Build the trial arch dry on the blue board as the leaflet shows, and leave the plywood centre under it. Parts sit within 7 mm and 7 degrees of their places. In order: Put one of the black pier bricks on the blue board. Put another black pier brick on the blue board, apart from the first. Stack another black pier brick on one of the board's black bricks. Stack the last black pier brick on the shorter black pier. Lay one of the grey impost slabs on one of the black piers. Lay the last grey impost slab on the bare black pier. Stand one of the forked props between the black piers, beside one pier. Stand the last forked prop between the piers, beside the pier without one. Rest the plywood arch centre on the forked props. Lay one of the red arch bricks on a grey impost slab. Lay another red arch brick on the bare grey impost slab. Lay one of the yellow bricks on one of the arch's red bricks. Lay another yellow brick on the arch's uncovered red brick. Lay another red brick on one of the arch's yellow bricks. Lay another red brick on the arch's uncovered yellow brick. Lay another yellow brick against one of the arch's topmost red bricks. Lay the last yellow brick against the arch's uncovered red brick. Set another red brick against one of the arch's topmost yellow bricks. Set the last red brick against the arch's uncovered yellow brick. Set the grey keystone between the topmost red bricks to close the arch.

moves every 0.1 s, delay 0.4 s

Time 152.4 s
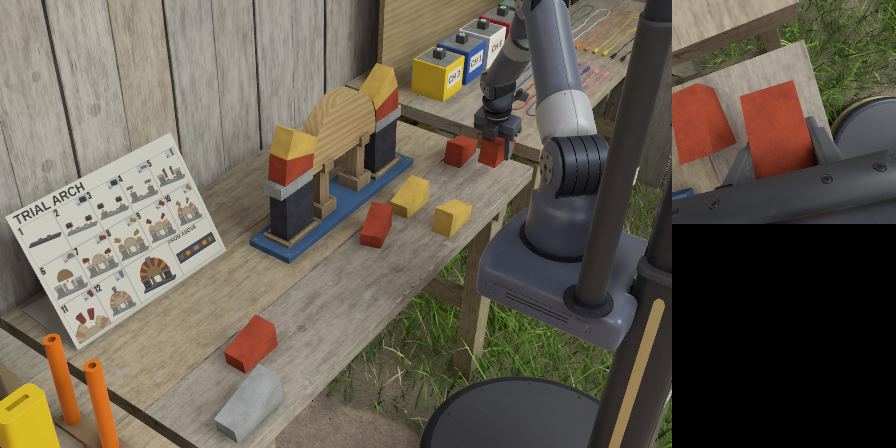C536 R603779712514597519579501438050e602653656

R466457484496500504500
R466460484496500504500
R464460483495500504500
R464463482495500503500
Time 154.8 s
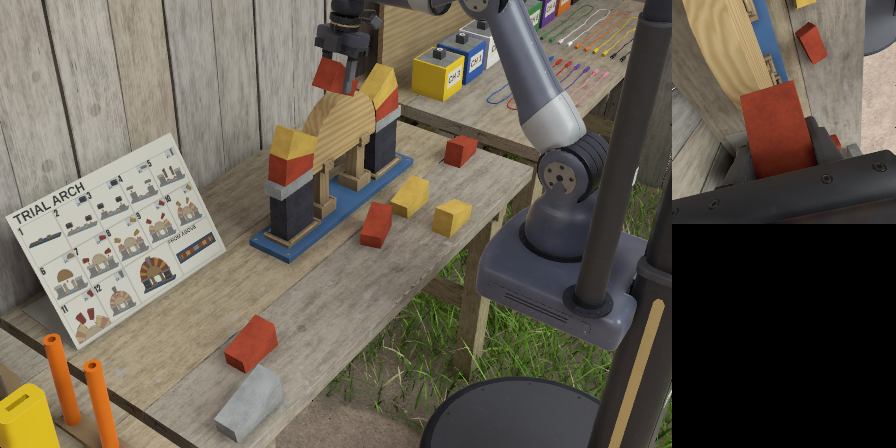C536 R495711663485597479581499441050e569637622

R493515496
R499507500
hold
R502498500
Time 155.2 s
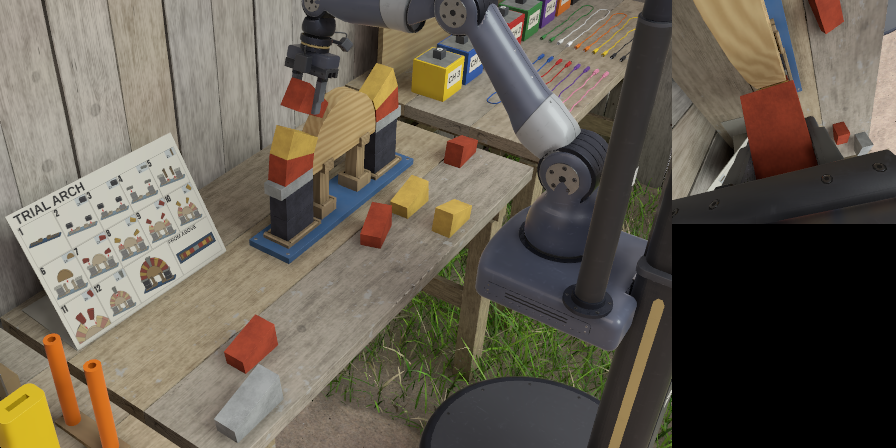C536 R480721655482595475581499441050e559645623

hold
R502499500
R502504500
R502510499499500500500
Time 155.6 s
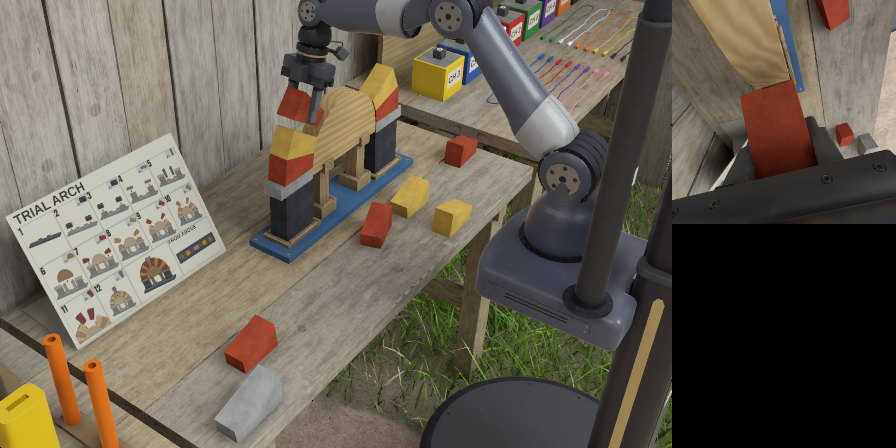C536 R479724655482595475580500441050e557647623

R501511499
R501508500
R501505500
R501502500
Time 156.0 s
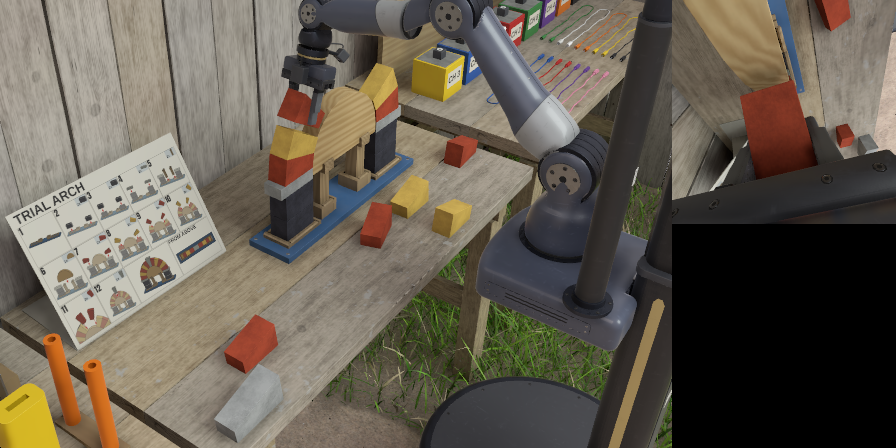C536 R479726655482595475581500441050e557647623

R501500500
R501499499
hold
hold
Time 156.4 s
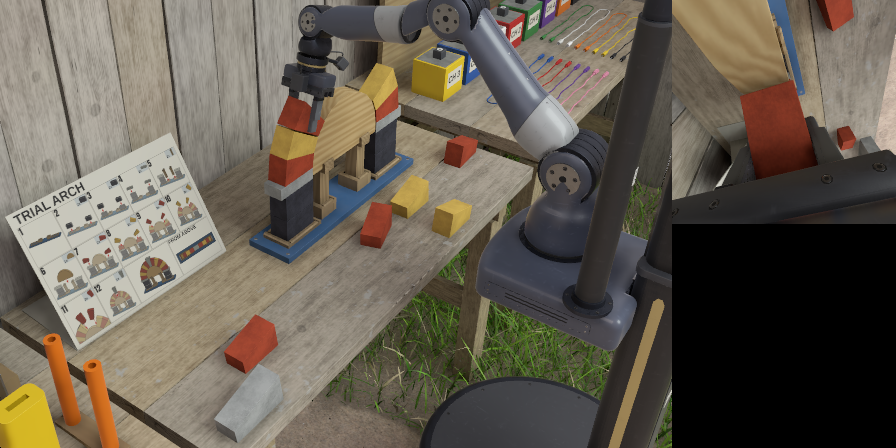C536 R479730655482595475580499441050e556648624

hold
hold
R502498500
R503497501
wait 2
R501498500
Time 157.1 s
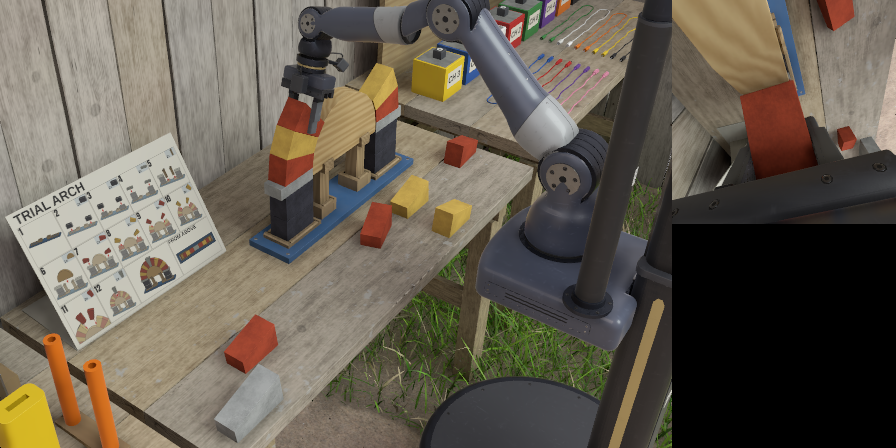C536 R479731655482595475580499441050e556649624

hold
R501499500500500500516
hold
hold
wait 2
